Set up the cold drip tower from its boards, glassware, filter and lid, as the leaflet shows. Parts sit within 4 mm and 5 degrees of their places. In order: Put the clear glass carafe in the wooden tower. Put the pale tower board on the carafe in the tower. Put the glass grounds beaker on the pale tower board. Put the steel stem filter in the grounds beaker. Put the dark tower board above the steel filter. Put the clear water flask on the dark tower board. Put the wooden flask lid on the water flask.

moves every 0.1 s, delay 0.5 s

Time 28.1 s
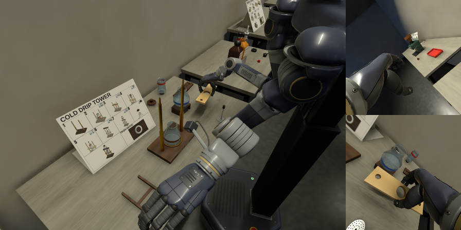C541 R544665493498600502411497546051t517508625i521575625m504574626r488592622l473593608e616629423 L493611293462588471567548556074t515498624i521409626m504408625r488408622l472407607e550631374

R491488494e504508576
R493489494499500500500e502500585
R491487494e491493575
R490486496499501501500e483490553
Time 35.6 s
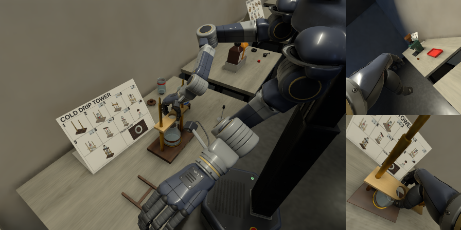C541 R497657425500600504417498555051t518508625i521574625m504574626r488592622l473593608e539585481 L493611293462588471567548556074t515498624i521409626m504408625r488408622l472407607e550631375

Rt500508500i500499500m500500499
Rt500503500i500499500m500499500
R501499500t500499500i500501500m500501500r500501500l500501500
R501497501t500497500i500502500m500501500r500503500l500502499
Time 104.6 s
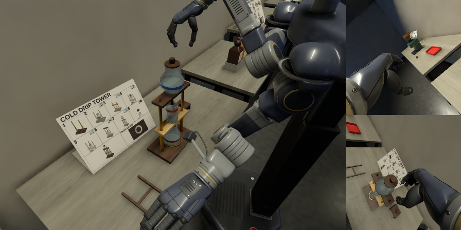C541 R513572437501600496400501500042t515518624i521575626m504575625r488585622l473586609e572570396 L493620294462588471567548556074t515498624i521409626m504408625r488408622l472407607e550640375

R510505508e501497499
hold
R501500501
hold
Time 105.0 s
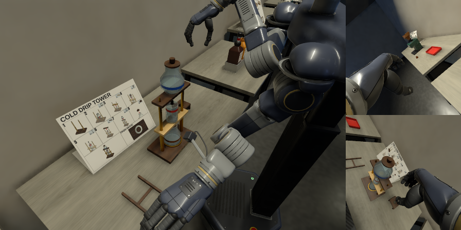C541 R527578449501600496400501500042t515518624i521575626m504575625r488577622l472579609e571570396 L493620294462588471567548556074t515498624i521409626m504408625r488408622l472407607e550640375

hold
hold
hold
hold
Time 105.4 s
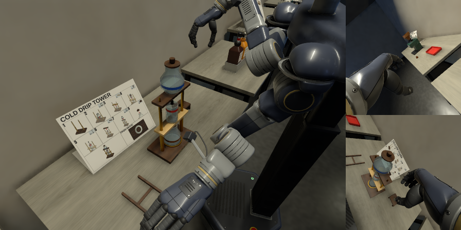C541 R529579451502600496400502500042t515518624i521575626m504575625r488576622l473578609e572569396 L493620293462588471567548556074t515498624i521409626m504408625r488408622l472407607e550640375

hold
hold
hold
hold
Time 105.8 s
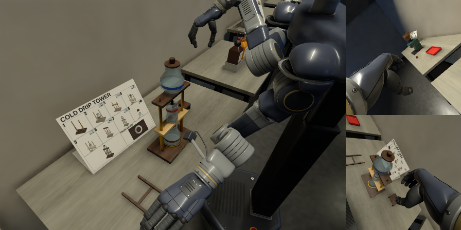C541 R529579451502600496400502500042t515518624i521575626m504575625r488576622l473578609e572569396 L493620294462588471567548556074t515498624i521409626m504408625r488408622l472407607e550640375

hold
hold
hold
hold
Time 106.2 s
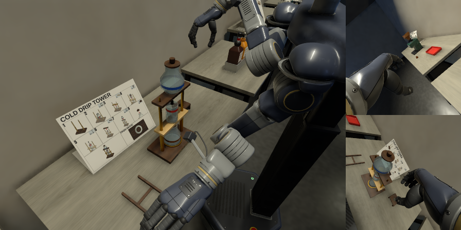C541 R529579451502600496400502500042t515518624i521575626m504575625r488576622l473578609e572569396 L493620294462588471567548556074t515498624i521409626m504408625r488408622l472407607e550640375

done
